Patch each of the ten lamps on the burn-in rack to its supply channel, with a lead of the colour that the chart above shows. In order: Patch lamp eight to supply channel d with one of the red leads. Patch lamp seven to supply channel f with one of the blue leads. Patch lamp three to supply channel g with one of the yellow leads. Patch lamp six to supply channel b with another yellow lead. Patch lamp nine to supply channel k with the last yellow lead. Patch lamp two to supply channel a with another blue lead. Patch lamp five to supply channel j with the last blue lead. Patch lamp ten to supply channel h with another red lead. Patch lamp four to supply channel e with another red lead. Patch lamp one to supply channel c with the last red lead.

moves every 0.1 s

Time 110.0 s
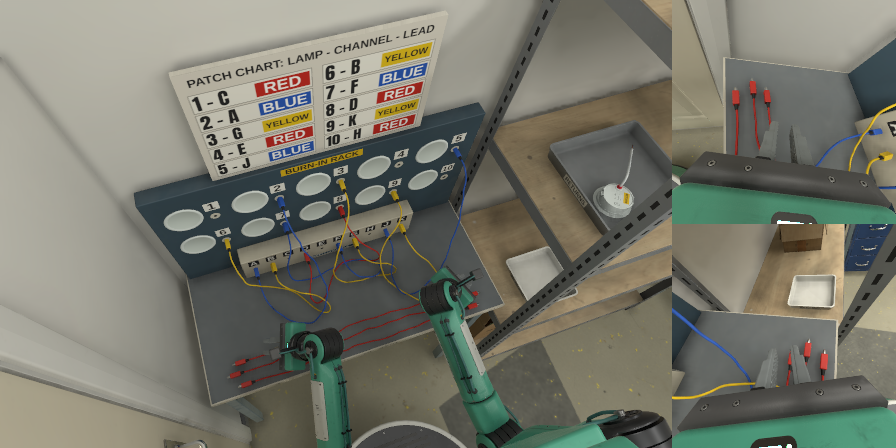C561 R592798367555570546559507419019e599793263 L453799319430571511495480598018e504794228

R499512497497517505500e494496518 L465511484490485495500e490496522
R500510497496516504500e497496520 L471510487491485495500
R500508497495514503500e494496518 L477508490492487495500e499495524
R500504498495510501500e494496516 L486505493494490496500e507495522
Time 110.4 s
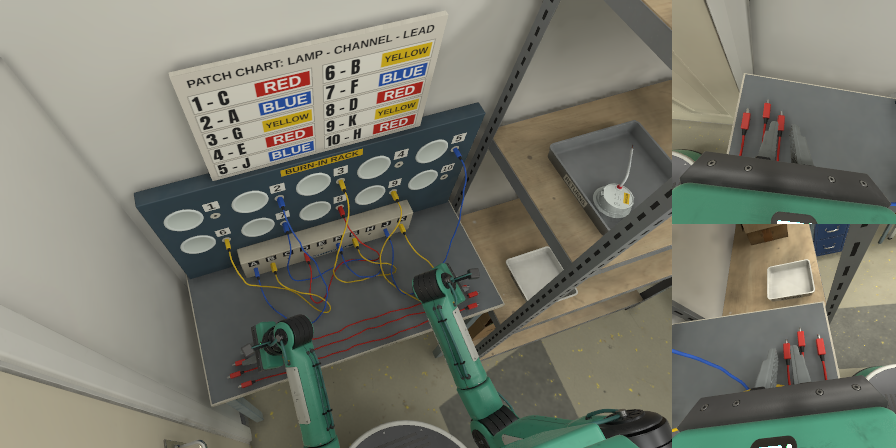C561 R592803366559576528537504407019e596791270 L440804313436576486473495596018e501792237

R500502499495506500500e497497515 L495502496495494497500e508495518
R501500499497503499500 L500499498497497499500
R501499499499501500500 L501499499
hold
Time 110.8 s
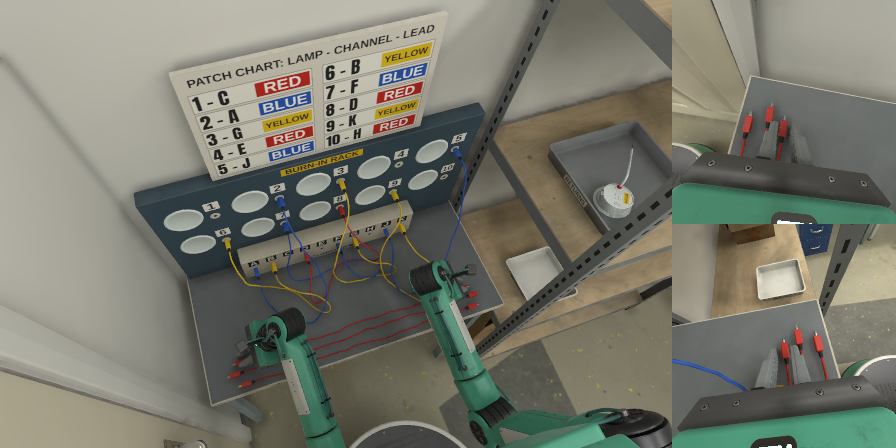C561 R592804366561576520532500405019e596790274 L438804312439577479467500595018e503791242

hold
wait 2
R501500500 L501499500
R502500500
hold
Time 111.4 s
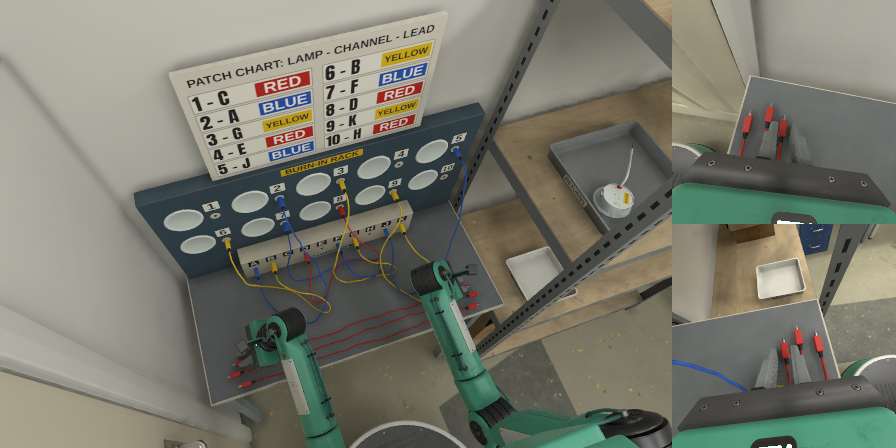C561 R592804366561577520532500405019e596790274 L438804313439577479467500595018e503791242

R501499500 L501499499
hold
hold
R502501500 L499501499500500500505
R504504501 L497504499
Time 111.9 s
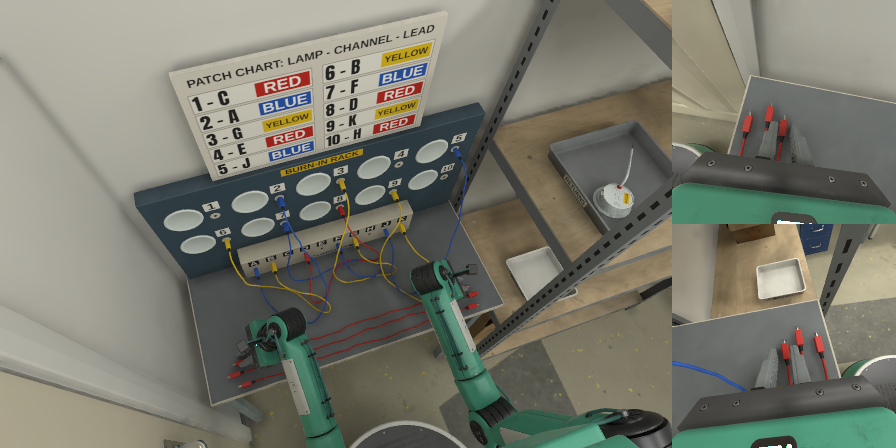C561 R592804366561577521532500405019e596790274 L439804313439577479467500595018e503791242

R506507501 L497507499500500500497
R505509501 L497509499
R503511500 L499510499
R501512499 L500511499
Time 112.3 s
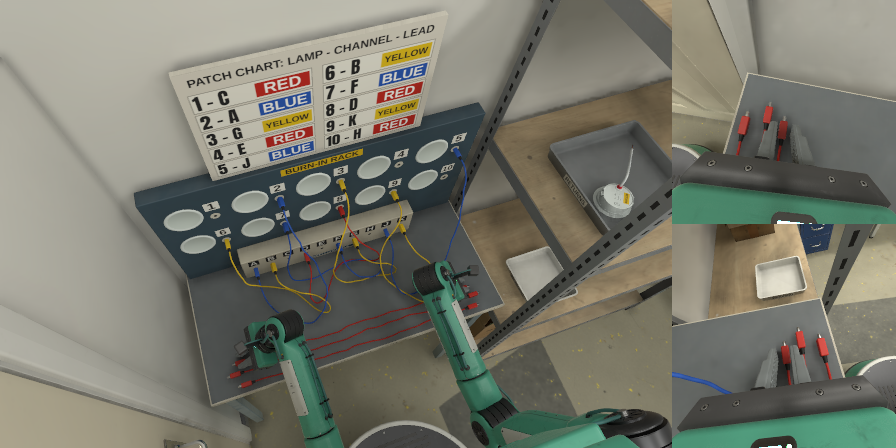C561 R594808367561577520532500405019e597791273 L437809312439577479467500595020e503792241

R501509499 L501509499
R500505500 L500505499
L500502499
hold
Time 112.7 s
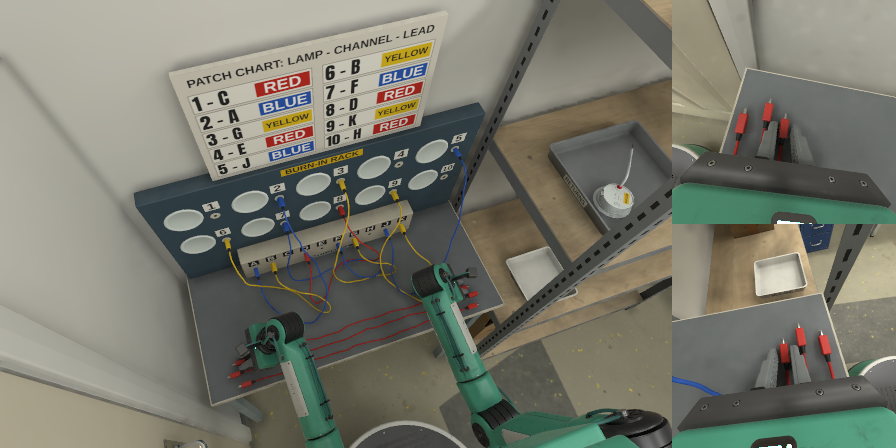C561 R594811367561577520532500405019e597791273 L437812312439577479467500595020e503792240

hold
R501499499500500500481 L501499499500500500480
hold
hold
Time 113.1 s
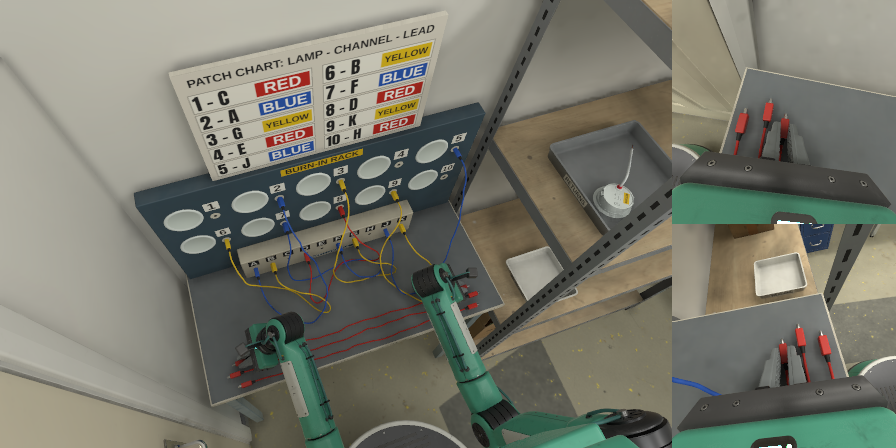C561 R594811367561577520532500405011e597791273 L437812312439577479467500595011e503792240

hold
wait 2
R500495499504497501500 L500495499503502501500
R500489499507493502500 L500489499505505503500
R500480499509491501500 L502479500505506504500
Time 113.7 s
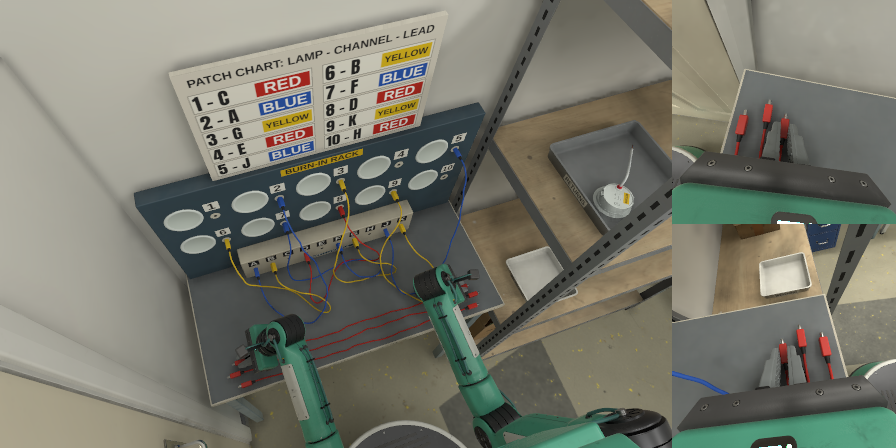C561 R594810367559576525535504406011e599792270 L437811312438576482470497595011e504792237

R501472499510491499500e516504492 L506471501505507504500
R501472500509489496500e520504495 L515471505505510504500
R501475501507487492500 L524476510505514503500
R501482502505486488500 L532483513504516503500
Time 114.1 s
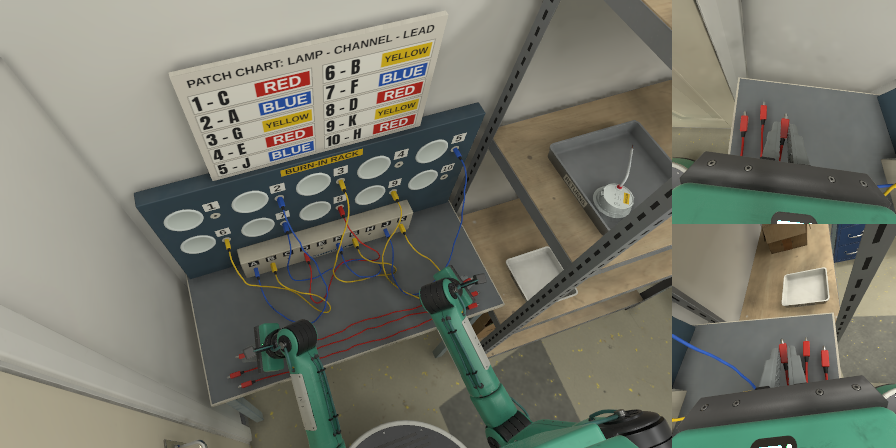C561 R594798367556568546552514416011e607794267 L443799315432573500486488598011e505793233

R501486503503488485500 L536489514504517502500e506502486
R501483504500490483500 L538493515503516501500e505502489
R500478505498492483500 L539495516501516500500e507501493
R500476507496494483500e494497511 L540495516500516499500e508499497
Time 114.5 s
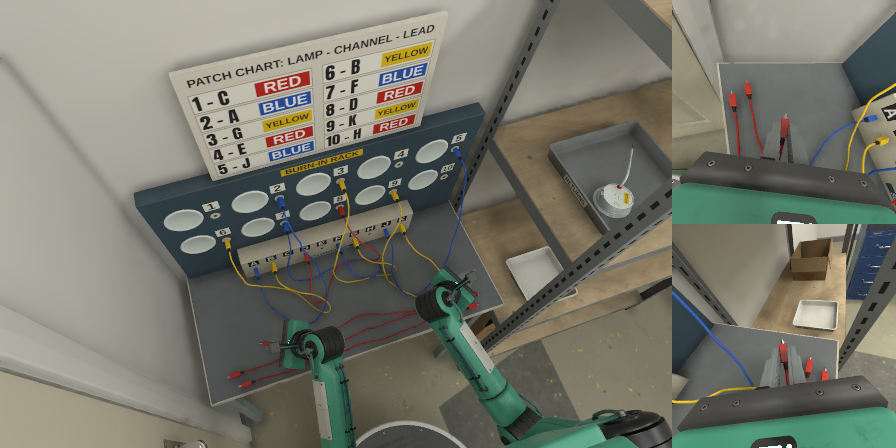C561 R594792369562555556566502425011e614794270 L457795321432572517508484598011e509794228

R501478507495496482500e480497504 L539494516500515499500e508499500
R500481506493496483500e480498502 L538494516499514499500e507499503
R500483506491495484500e489498507 L539494516499514499500e507499505
R500486507490495485500e487497506 L540494516498514499500e507498507
